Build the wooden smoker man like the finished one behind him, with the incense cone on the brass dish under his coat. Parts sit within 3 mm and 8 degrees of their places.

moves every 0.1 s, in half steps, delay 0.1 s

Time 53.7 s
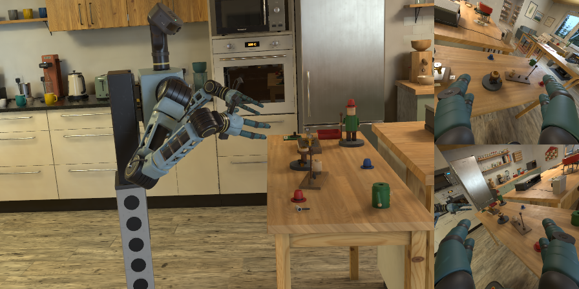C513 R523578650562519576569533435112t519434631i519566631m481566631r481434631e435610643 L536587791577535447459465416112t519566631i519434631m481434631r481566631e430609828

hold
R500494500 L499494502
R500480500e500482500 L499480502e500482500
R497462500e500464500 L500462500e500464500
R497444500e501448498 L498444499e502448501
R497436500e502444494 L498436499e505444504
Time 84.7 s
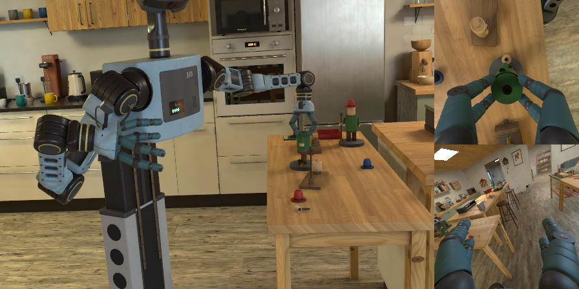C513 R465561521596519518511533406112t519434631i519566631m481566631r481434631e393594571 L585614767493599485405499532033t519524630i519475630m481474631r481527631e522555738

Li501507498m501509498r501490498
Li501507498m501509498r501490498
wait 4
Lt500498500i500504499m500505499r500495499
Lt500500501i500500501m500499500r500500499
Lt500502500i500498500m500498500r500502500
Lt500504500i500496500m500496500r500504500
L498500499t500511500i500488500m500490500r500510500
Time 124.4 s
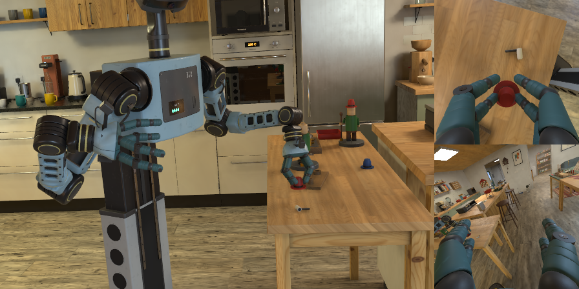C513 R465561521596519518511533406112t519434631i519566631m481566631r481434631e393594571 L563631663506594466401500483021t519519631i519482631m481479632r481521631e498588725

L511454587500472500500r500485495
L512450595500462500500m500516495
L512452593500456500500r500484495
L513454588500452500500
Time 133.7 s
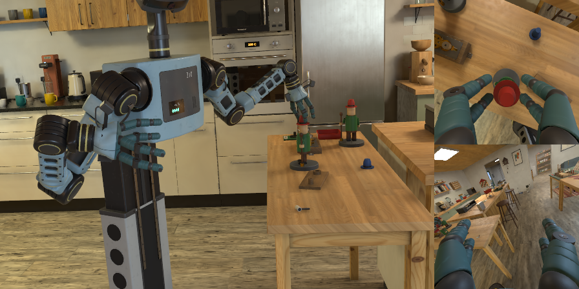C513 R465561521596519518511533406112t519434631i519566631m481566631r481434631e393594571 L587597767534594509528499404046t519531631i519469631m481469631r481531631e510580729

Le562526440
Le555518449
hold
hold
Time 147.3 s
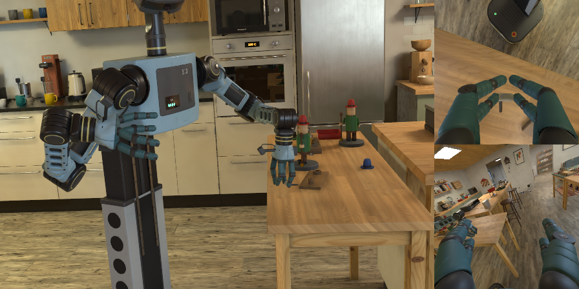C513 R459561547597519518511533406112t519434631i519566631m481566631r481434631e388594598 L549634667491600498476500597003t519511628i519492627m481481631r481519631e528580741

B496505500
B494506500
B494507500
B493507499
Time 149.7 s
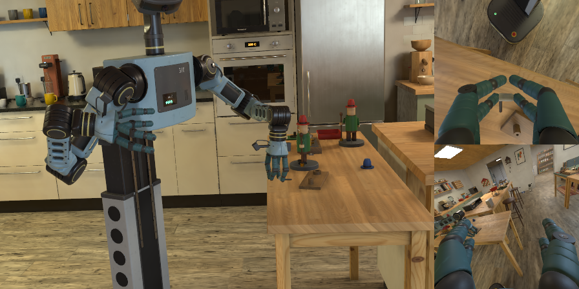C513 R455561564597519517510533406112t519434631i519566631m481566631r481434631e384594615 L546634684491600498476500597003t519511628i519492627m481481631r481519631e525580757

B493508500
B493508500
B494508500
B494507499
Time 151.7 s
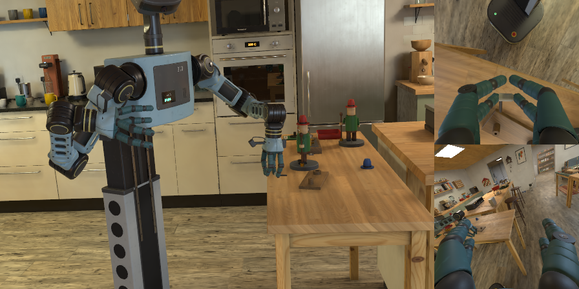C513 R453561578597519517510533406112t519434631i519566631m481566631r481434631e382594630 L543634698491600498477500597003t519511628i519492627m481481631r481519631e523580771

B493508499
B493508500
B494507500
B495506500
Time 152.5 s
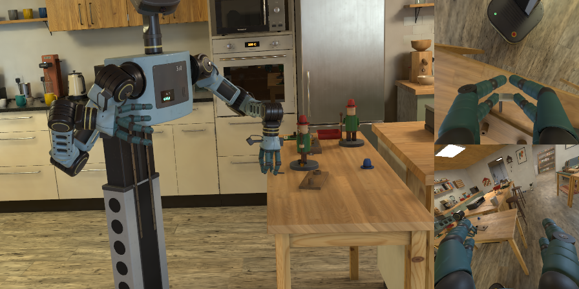C513 R451561586597519517510533406112t519434631i519566631m481566631r481434631e380594637 L542634705491600498477500597003t519511628i519492627m481481631r481519631e522580779

hold
hold
B499502500
B497503500
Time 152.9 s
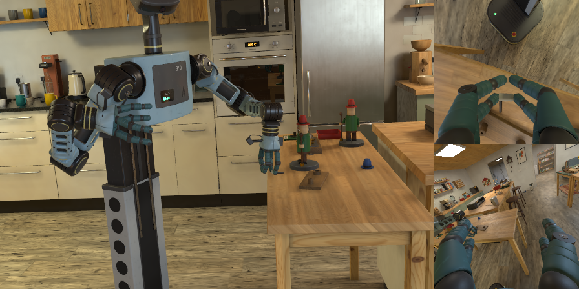C513 R451561587597519517510533406112t519434631i519566631m481566631r481434631e380594638 L542634706491600498477500597003t519511628i519492627m481481631r481519631e522580779

B496505500
B495505500
B494507500
B494507500
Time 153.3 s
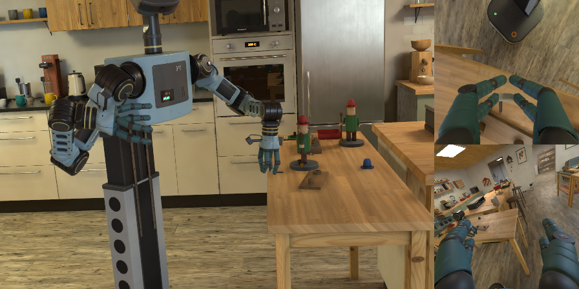C513 R450561589597519517510533406112t519434631i519566631m481566631r481434631e380594640 L541634708491600498477500597003t519511628i519492627m481481631r481519631e521580781

B494508500
B493508500
B493508500
B493508499
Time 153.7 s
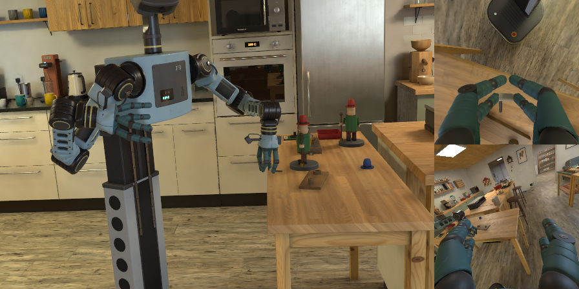C513 R450561593597519517510533406112t519434631i519566631m481566631r481434631e379594644 L541634712491600498477500597003t519511628i519492627m481481631r481519631e521580785

B493508499
B494507500
B495506500
B495505500
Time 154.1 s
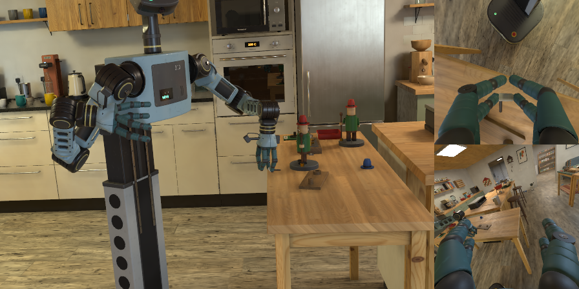C513 R449561597597519517510533406112t519434631i519566631m481566631r481434631e378594649 L540634716491600498477500597003t519511628i519492627m481481631r481519631e520580790

B496505500
B497503500
hold
B499501500
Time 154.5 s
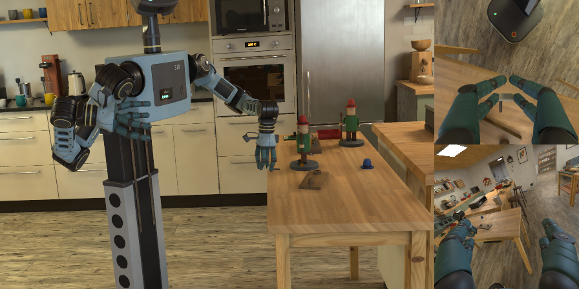C513 R448561600597519517510533406112t519434631i519566631m481566631r481434631e377594651 L539634719491600498477500597003t519511628i519492627m481481631r481519631e520580792

hold
B498502500
B497503500
B496505500
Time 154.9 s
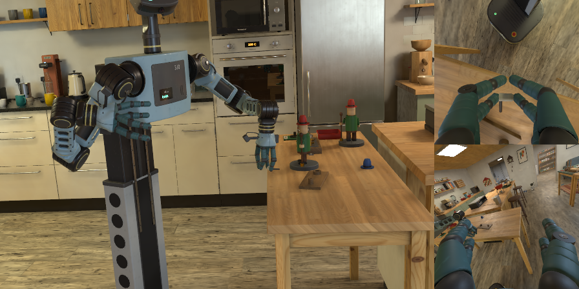C513 R448561600597519517510533406112t519434631i519566631m481566631r481434631e377594652 L539634719491600498477500597003t519511628i519492627m481481631r481519631e519580793

B495506500
B494507499
B494507499
B494508500
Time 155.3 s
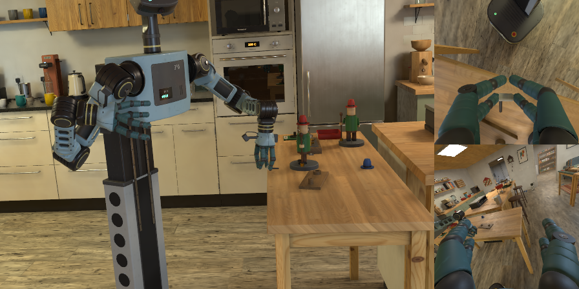C513 R448561603597519516509533406112t519434631i519566631m481566631r481434631e377594655 L539634722491600498477500597003t519511628i519492627m481481631r481519631e519580796

B493508500
B493508500
B493508499
B493508500
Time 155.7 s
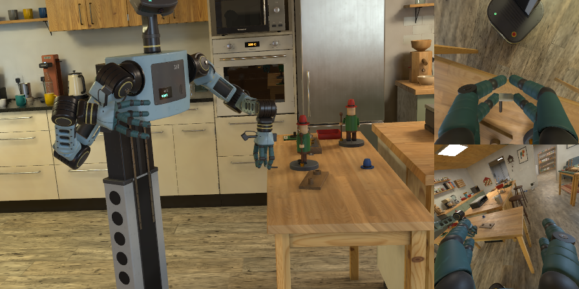C513 R447561607597519516509533406112t519434631i519566631m481566631r481434631e376594659 L538634726491600498477500597003t519511628i519492627m481481631r481519631e518580800

B494507500
B495506500
B496505499
B496504500
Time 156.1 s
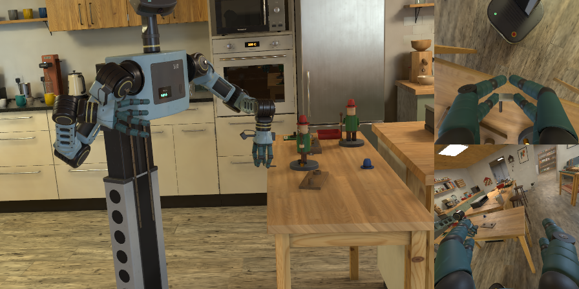C513 R446561611597519516509533406112t519434631i519566631m481566631r481434631e375594663 L537634730491600498477500597003t519511628i519492627m481481631r481519631e518580803

B497503500
hold
hold
B499501500
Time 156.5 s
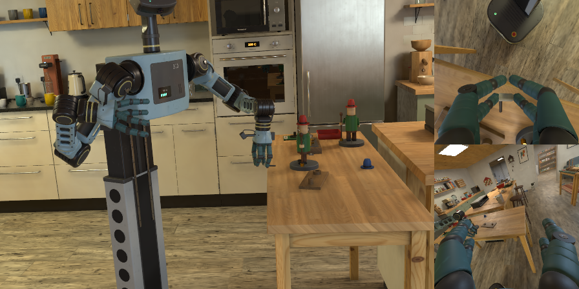C513 R446561613597519516509533406112t519434631i519566631m481566631r481434631e375594665 L537634732491600498477500597003t519511628i519492627m481481631r481519631e517580805

B498502500
B497504500
B496505500
B495506500
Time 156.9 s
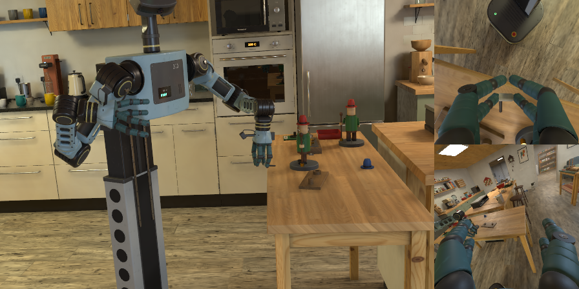C513 R445561613597519516509533406112t519434631i519566631m481566631r481434631e375594666 L537634732491600498477500597003t519511628i519492627m481481631r481519631e517580806

B494507500
B494508499
B493508499
B493508500
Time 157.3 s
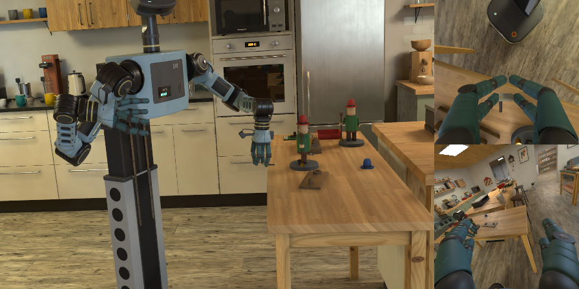C513 R445561617597519516509533406112t519434631i519566631m481566631r481434631e374594669 L536634736491600498477500597003t519511628i519492627m481481631r481519631e517580810

B493508500
B493508500
B493507499
B494507500
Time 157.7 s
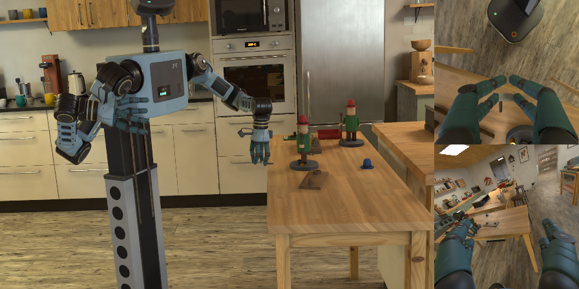C513 R444561622597519516509533406112t519434631i519566631m481566631r481434631e373594674 L536634740491600498478500597003t519511628i519492627m481481631r481519631e516580814

B495506500
B496505500
B497504500
B498503500
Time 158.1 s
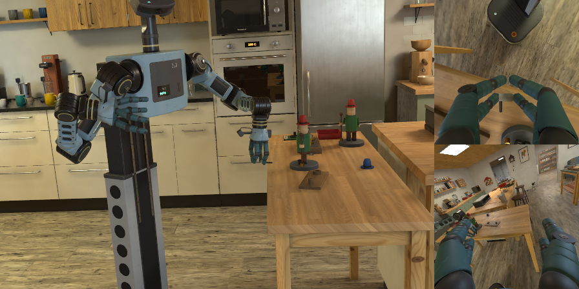C513 R443561625597519516509533406112t519434631i519566631m481566631r481434631e373594677 L535634744491600498478500597003t519511628i519492627m481481631r481519631e516580817

hold
B499501500
B498502500
B496505499
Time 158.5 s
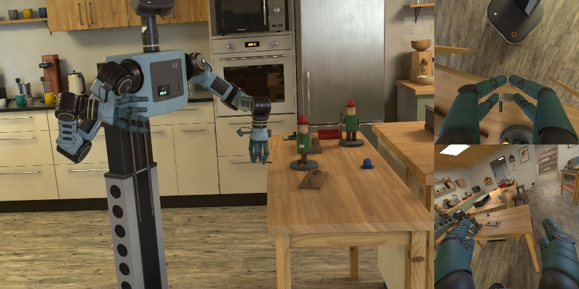C513 R443561626597519516509533406112t519434631i519566631m481566631r481434631e373594678 L535634745491600498478500597003t519511628i519492627m481481631r481519631e515580818

B494507499
B492509500
B491510500
B490512500
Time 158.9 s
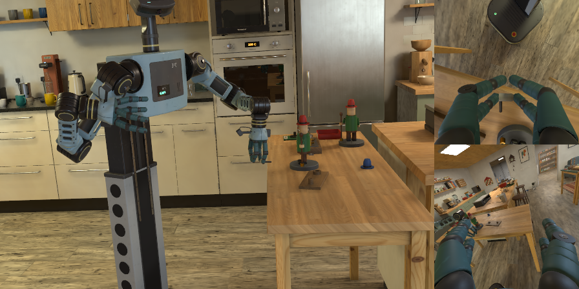C513 R442561629597519516509533406112t519434631i519566631m481566631r481434631e372594681 L534634748491600498478500597003t519511628i519492627m481481631r481519631e515580821

B489513499
B489513499
B489512499
B490511500
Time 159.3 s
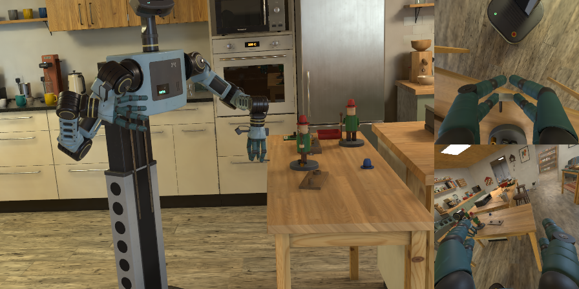C513 R441561636597519516509533406112t519434631i519566631m481566631r481434631e371594688 L533634754491600498478500598003t519511628i519492627m481481631r481519631e514580828

B491510500
B493509500
B494507500
B496504500
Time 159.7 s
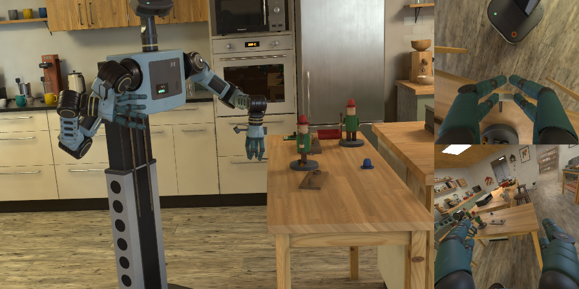C513 R440561642597519516509533406112t519434631i519566631m481566631r481434631e370594694 L532634760491600498478500598003t519511628i519492627m481481631r481519631e513580833

hold
hold
hold
hold
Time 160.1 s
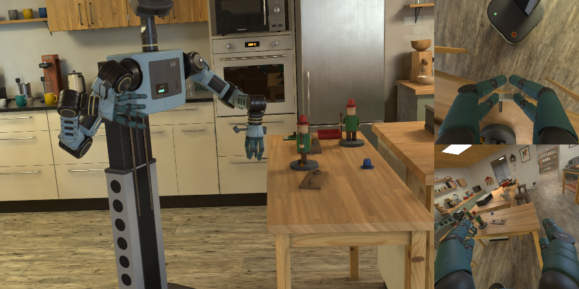C513 R440561643597519516509533406112t519434631i519566631m481566631r481434631e369594695 L532634762491600498478500598003t519511628i519492627m481481631r481519631e513580835

hold
hold
L508488509490502500500i500499500r500487495
L519476515474504500500t500501500i500498500m500512496r500488496
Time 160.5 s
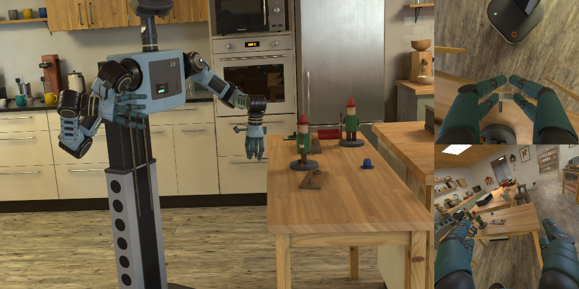C513 R440561643597519516509533406112t519434631i519566631m481566631r481434631e369594695 L532634761491600498478500598003t519511628i519492627m481481631r481519631e513580835

L529464524452506499500t500502501i500497501m500511497r500489497
L531462528434508498500i500497501m500510497r500490497
L531464525431508495500
L526468519440506495500t500501500i500498501m500509497r500490497
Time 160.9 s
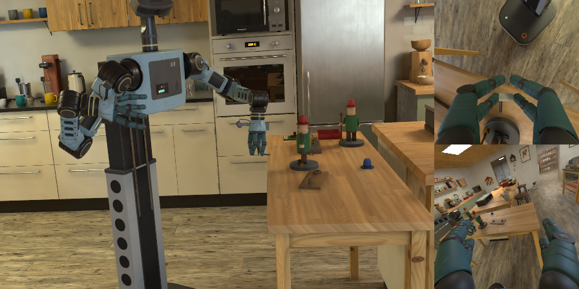C513 R440561643597519516509533406112t519434631i519566631m481566631r481434631e369594695 L536629764491597477481521596006t519513629i519490628m481481631r481519631e510570847

L524474512448506494500r500491497
L521478507453506495500e480440530
L528476510444506493500e429534530
L539472519427504492500
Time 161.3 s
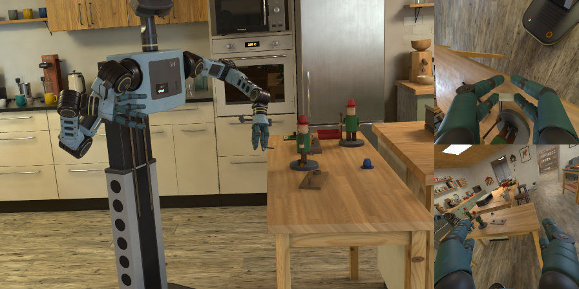C513 R440561643597519516509533406112t519434631i519566631m481566631r481434631e369594695 L540624766492585447486551585009t519514629i519488629m481481631r481519631e508551856

L546472530414504489500
L547472528408504486500
L547476518406504485500i500499500
L551480508409502485500
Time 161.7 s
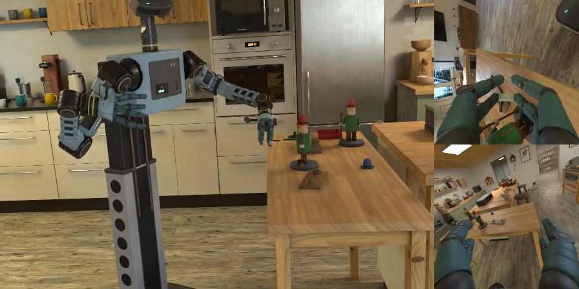C513 R440561643597519516509533406112t519434631i519566631m481566631r481434631e369594695 L547619769494554416491583555009t519514629i519488629m481481631r481519631e490570857

L554486500419500485500
L557490497433498487500
L552494496455500492500
L547496497
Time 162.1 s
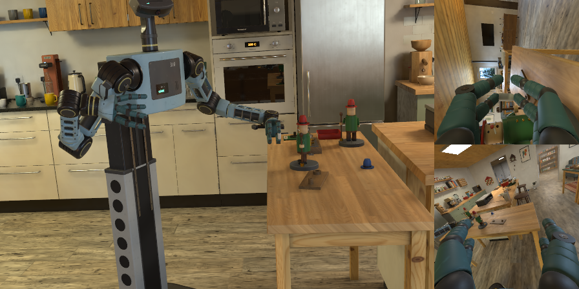C513 R440561643597519516509533406112t519434631i519566631m481566631r481434631e369594695 L556615770496510401499600510010t519514629i519488629m481481631r481519631e488588843

L531498497
hold
hold
hold
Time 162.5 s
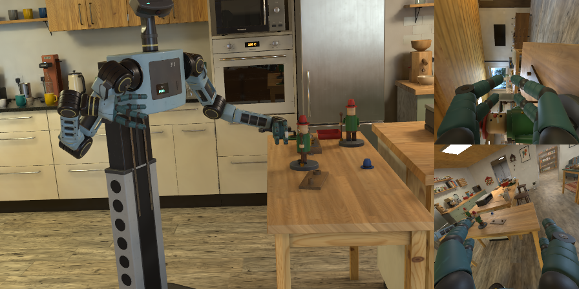C513 R440561643597519516509533406112t519434631i519566631m481566631r481434631e369594695 L563614770496499400501600499010t519514629i519487629m481481631r481519631e493591837

hold
hold
hold
L506498499
L508498499
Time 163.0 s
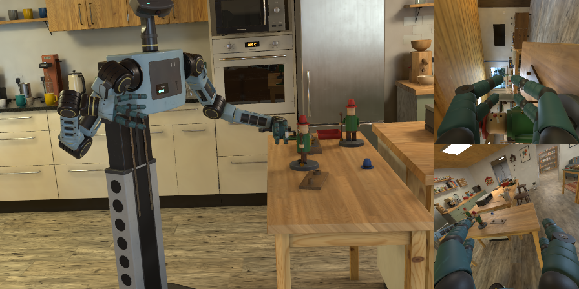C513 R440561643597519516509533406112t519434631i519566631m481566631r481434631e369594695 L563614770496499400501600499010t519514629i519487629m481481631r481519631e493591837

L511498499
L511498499
hold
hold
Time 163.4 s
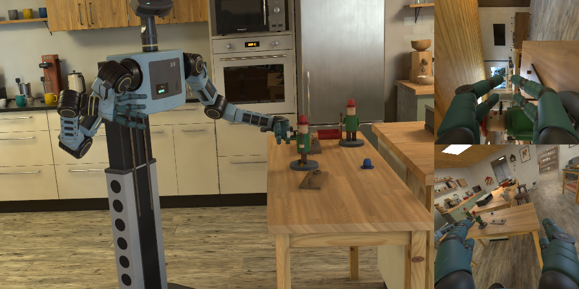C513 R440561643597519516509533406112t519434631i519566631m481566631r481434631e369594695 L565614770496500400501600499010t519514629i519487629m481481631r481519631e495591836

hold
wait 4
L503500500
L506500499
L511500499
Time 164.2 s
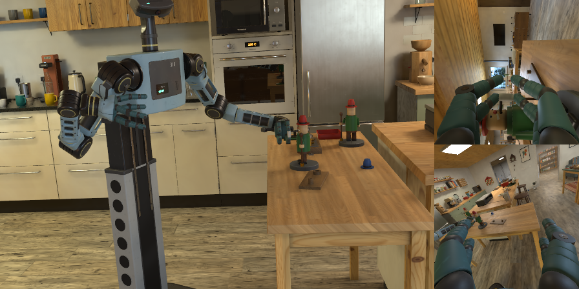C513 R440561643597519516509533406112t519434631i519566631m481566631r481434631e369594695 L565614770496500400501600499010t519514629i519487629m481481631r481519631e496591836

L513500500
L514500499
L514498499
L510500500499500494500
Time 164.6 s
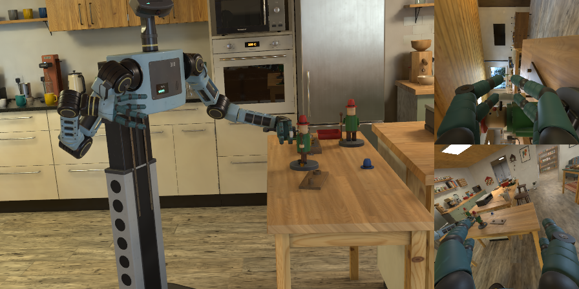C513 R440561643597519516509533406112t519434631i519566631m481566631r481434631e369594695 L568614769496499400501600499010t519514629i519487629m481481631r481519631e498591835

L506502499499500489500
L500504500499500489500
L500504500
hold
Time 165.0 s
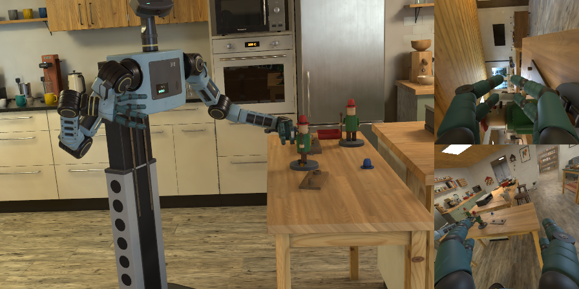C513 R440561643597519516509533406112t519434631i519566631m481566631r481434631e369594695 L569615769496499400506600499010t519514629i519487629m481481631r481519631e499591833

hold
hold
Lm500509497
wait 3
Lt500502501i500499501m500507498r500493498
Lt500507502i500493502m500501499r500500499
Lt500512502i500487502m500494500r500507500
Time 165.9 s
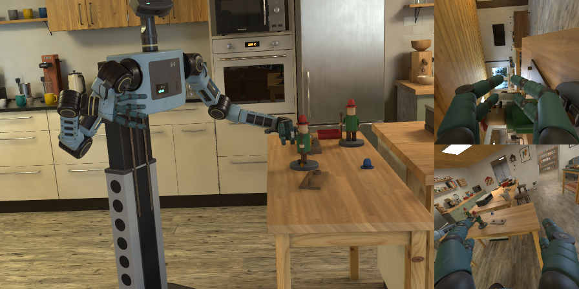C513 R440561643597519516509533406112t519434631i519566631m481566631r481434631e369594695 L569615769496499400507600499010t519514629i519487629m481480631r481519631e499591833

Lt500513501i500486502m500492500r500509500
Li500489501m500492500r500509500
Lt500504500m500495500r500505500
Lm500498500r500502500
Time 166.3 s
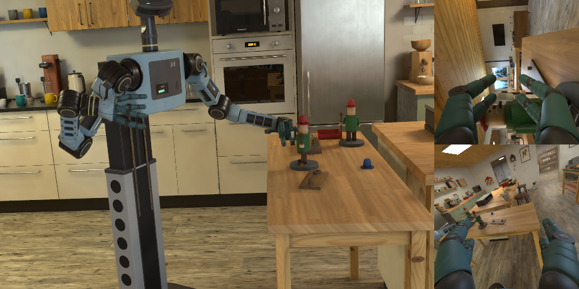C513 R440561643597519516509533406112t519434631i519566631m481566631r481434631e369594695 L569615769496499400507600499037t519527631i519474631m481473631r481527631e499591833

Li500499500
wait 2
L497498513t500512500i500488500m500488500r500512500e501492511
L494498529t500515500i500485500m500485500r500514500
L485500550m500487500
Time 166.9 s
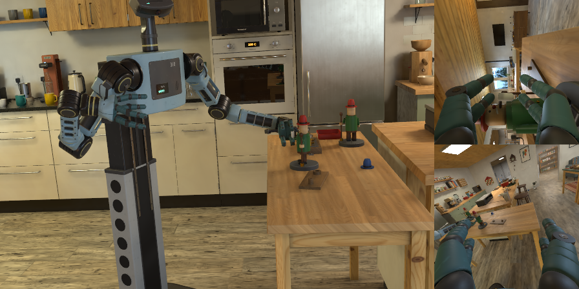C513 R440561643597519516509533406112t519434631i519566631m481566631r481434631e369594695 L569615770496499400507600499045t519531631i519470631m481470631r481530631e499591833

L471500564r500507500
L450500573
L431498575
L413498568
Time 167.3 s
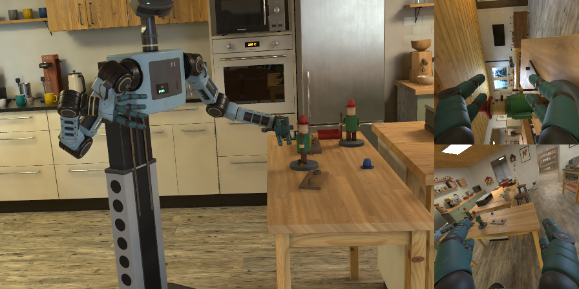C513 R440561643597519516509533406112t519434631i519566631m481566631r481434631e369594695 L565615779496499400507600499069t519543631i519457631m481457631r481542631e496589839

L403498558e415482549
L408500546e419482542
L418500536e431482531
L436498525e445488520
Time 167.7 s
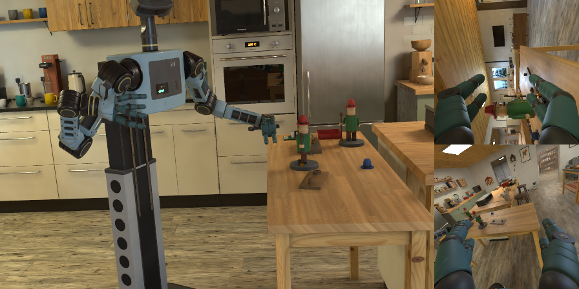C513 R440561643597519516509533406112t519434631i519566631m481566631r481434631e369594695 L550615790496500400507600500070t519543631i519457631m481457631r481543631e482586847

L453498516
L472500508
L487500503
hold
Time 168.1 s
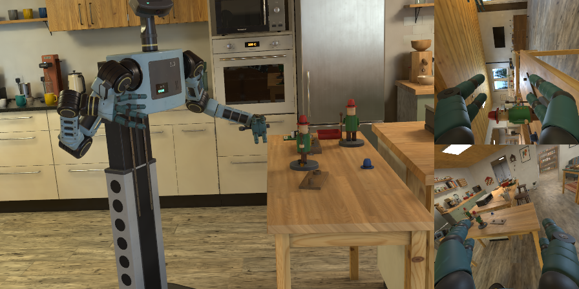C513 R440561643597519516509533406112t519434631i519566631m481566631r481434631e369593695 L541615793496499400507600499070t519543631i519457631m481457631r481543631e474585850

hold
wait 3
L500500497
hold
hold
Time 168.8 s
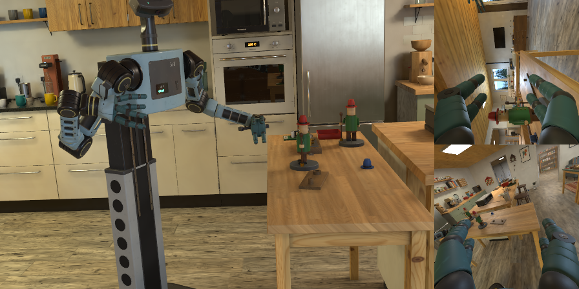C513 R440561643597519516509533406112t519434631i519566631m481566631r481434631e369593695 L541615793496499400507600499070t519543631i519457631m481457631r481543631e473585850

hold
hold
hold
hold
